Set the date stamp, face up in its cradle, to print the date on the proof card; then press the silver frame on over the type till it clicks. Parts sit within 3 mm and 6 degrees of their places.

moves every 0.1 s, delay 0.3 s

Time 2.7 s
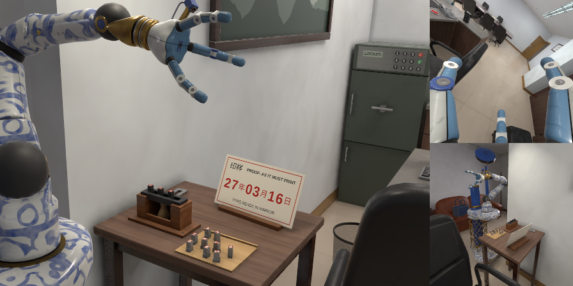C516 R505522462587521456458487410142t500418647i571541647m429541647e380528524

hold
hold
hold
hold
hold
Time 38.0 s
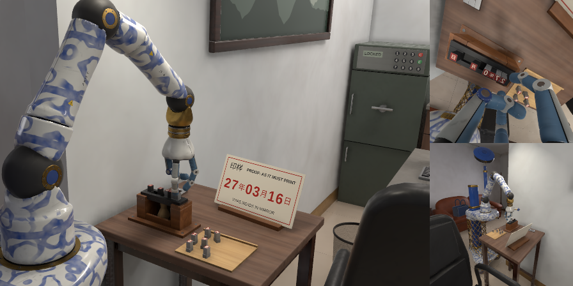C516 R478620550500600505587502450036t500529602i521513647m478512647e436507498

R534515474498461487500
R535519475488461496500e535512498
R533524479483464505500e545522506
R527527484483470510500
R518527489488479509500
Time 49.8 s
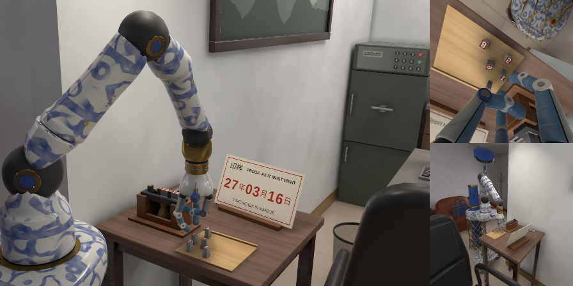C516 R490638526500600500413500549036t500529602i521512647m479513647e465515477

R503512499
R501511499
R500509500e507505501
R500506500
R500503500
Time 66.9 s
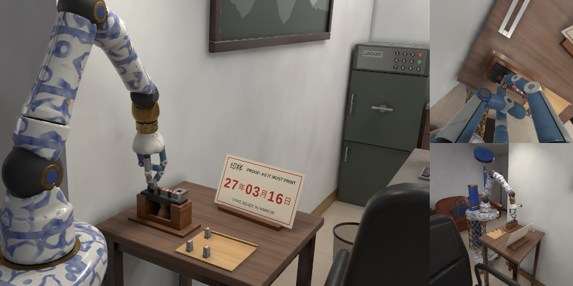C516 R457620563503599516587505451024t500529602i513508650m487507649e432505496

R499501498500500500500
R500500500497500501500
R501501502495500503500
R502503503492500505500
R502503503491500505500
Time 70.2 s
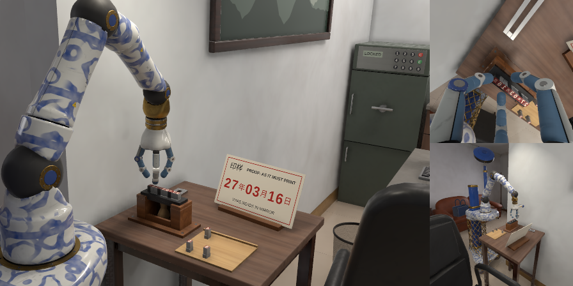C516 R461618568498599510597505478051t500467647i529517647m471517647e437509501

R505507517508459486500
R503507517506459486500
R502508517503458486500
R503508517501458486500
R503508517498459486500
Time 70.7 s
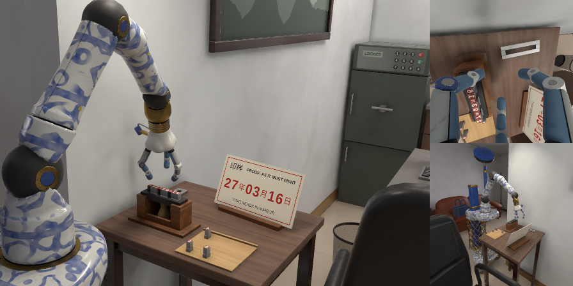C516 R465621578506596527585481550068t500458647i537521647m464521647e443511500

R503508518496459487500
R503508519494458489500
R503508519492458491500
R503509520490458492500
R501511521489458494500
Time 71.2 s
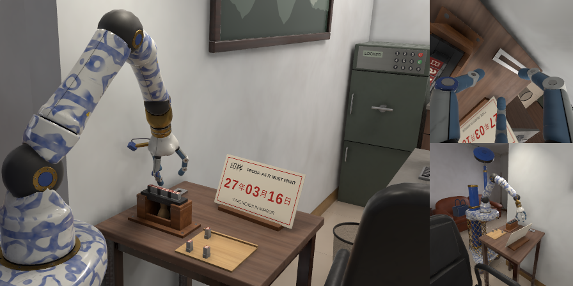C516 R466626588507596529520471594068t500458647i537521647m464521647e452519506

R500513522489458496500e518541525
R500515522490459498500
R500519520491461499500
R499522518492465499500
R498521513495474500500
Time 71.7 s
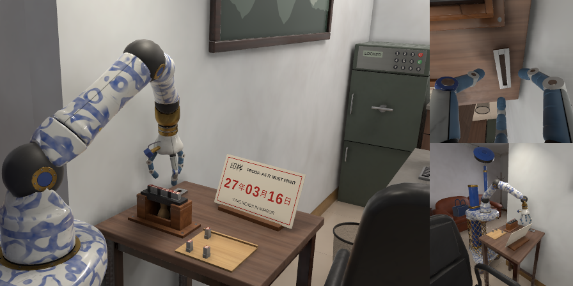C516 R466632598499599512445490583068t500458647i537521647m464521647e462538518

R498518507498484500500
R499510503500492499500
R500504501
hold
hold
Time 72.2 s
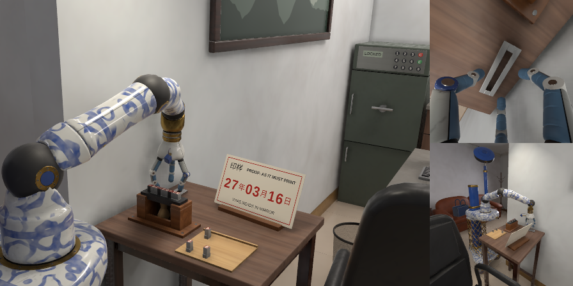C516 R466642604496600500412496548068t500458647i537521647m464521647e461553527

R500508501501501500500
R499517503
R499518502
R500512501
R500507500
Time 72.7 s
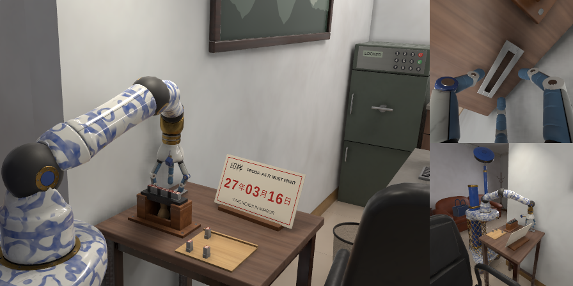C516 R466645605496600501412496547068t500458647i537521647m464521647e461555528

R500505500
hold
hold
R499501500
hold
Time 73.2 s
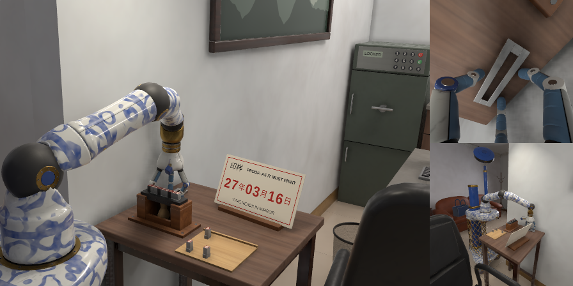C516 R466650605497600501412496547068t500458647i537521647m464521647e461558529

Rt500503500i497499500m503499500
R500501500500500500500t500509500i492496500m507496500
Rt500512500i489494500m510494500
Rt500512500i489494500m511494500
Rt500499500i489494500m511494500
Rt500505498i496496498m504496498
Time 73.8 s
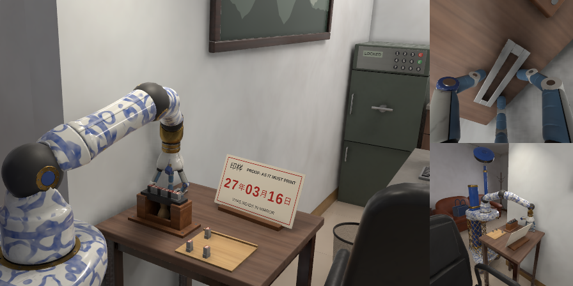C516 R466650605497600501412497547055t500464647i530518647m470518647e460557529

Rt500511496i491493495m508493495
Rt500516495i488491493m512491493
hold
Rt500516496i491491496m509491496
hold
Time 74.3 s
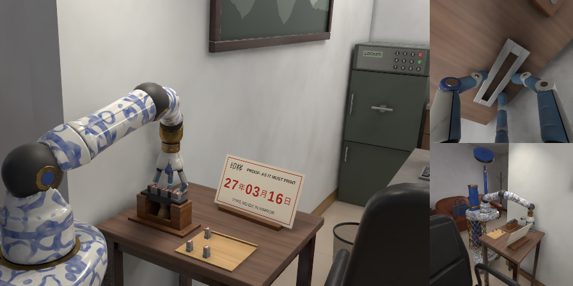C516 R466650606497600501412497547041t500465646i520515644m480515644e460557529

hold
hold
R500493500
R500482499500502500500
R500468498499510500500
R501460496498520500500i495490496m505490496
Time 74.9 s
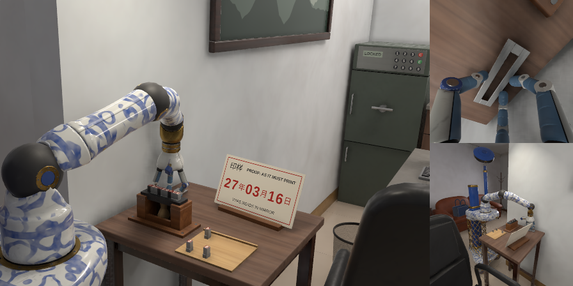C516 R466649606497600501412497547038t500466647i517515644m482515644e461557529

R502458493498527500500e497476491
R503461489498531499500
R504465484497533499500
R504469481497534500500
R504474478497533500500
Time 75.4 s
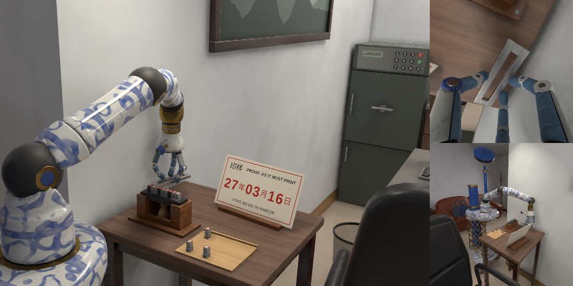C516 R466630603498600500435499576037t500466647i517515644m483515644e459545524

R505477475497533499500t500516495i496489496m505489496
R505481471497534499500
R505484468498534499500
R505488465498533498500
R506493462497532498500m504488496
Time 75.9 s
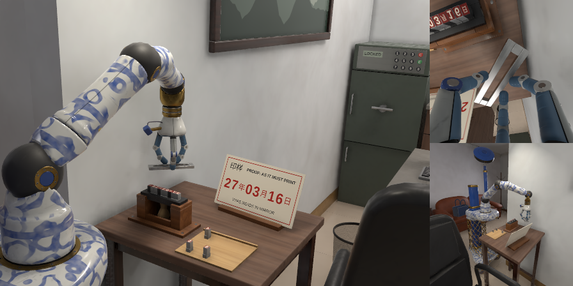C516 R469616590499600497492503600037t500466647i517515644m483515644e456530515

R506501460498530499500
R505507463498525499500e497484480
R503512473498517499500
R502515485499510499500i497488496
R501510494
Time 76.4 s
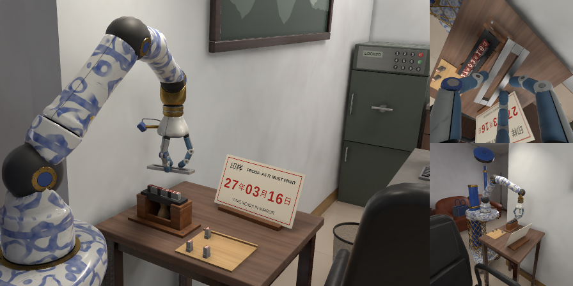C516 R471615571500600494546505589037t500466647i516515644m483515644e452517503

hold
hold
hold
hold
hold
R497501496499500501500i498488497m503488497
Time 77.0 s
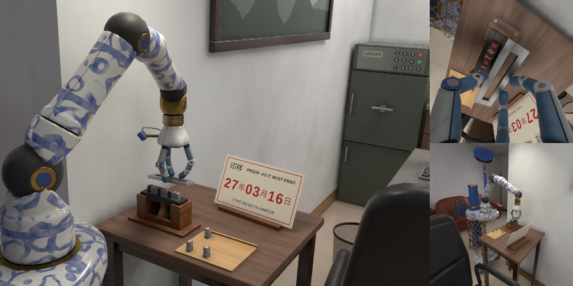C516 R472619567500600494554505584037t500466647i517515644m483515644e452517502

R495503491499500502500
R494503489499500502500
R493503489
R493503489499500502500
R494503490
R497502494499500501500
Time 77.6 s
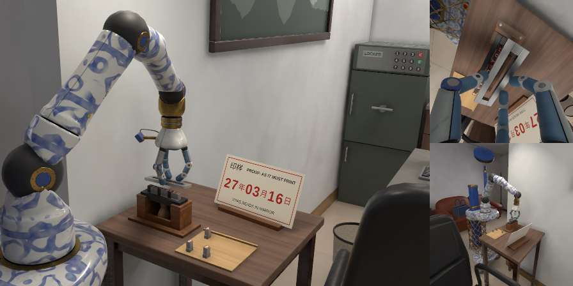C516 R469620563498600492554507584037t500466647i517515644m483515644e452515501

R499500498
Ri499488497m502487496
hold
hold
R500501500501500500500
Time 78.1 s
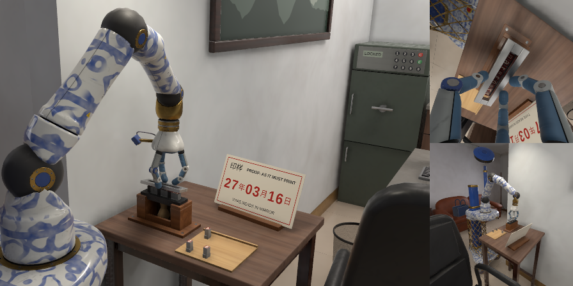C516 R468621560497600491554509584037t500466647i517515644m483515644e451514500

R500501499503500499500
R500501499
R500501499
R502501499
hold
R502500499501500501500i500488497m501487497
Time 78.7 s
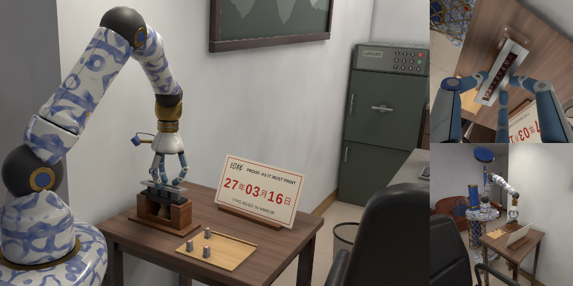C516 R468622560498600494554506584037t500466647i517514644m483515644e451514499

R501501499502500503500
hold
R499500500
R498500499
hold
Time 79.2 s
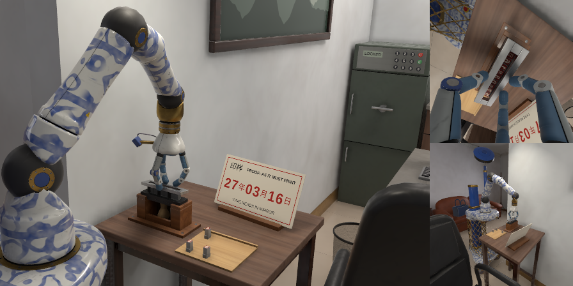C516 R468622560495600496554506584037t500465647i517514644m483515644e452514498

R499499498504500498500
R498500497508500495500
R497500497510500494500
R497501497510500495500
R498500498506500497500
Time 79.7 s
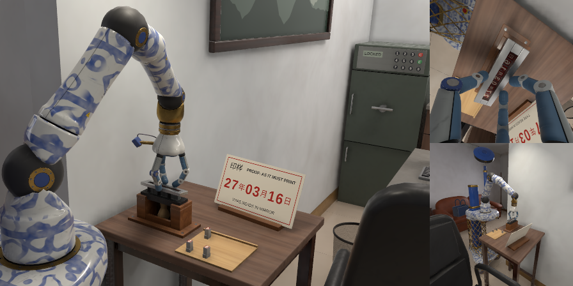C516 R468622559497600499554502584037t500465647i517515644m483515644e450512495

hold
hold
hold
R500503500498500500500
R500506501497500499500
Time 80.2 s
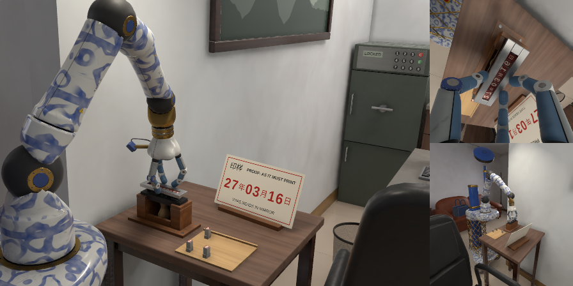C516 R468623559504599510554489584037t500465647i517515644m483515644e447508492

R500507501
R499506500499500500500
R500505500
R500506500
R499506500
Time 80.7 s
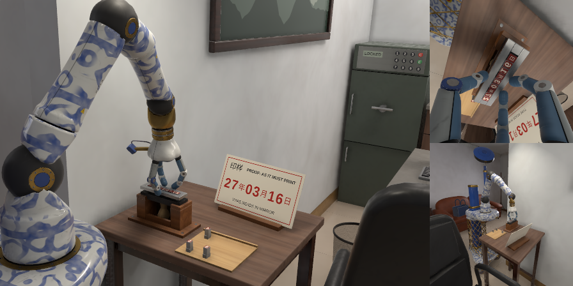C516 R468625559504600508554491584037t500465647i517515644m483515644e448510495

R499507500
R499509500i501488498m500487497
R499510500
R499510500t500516495i494492497m506492497
hold
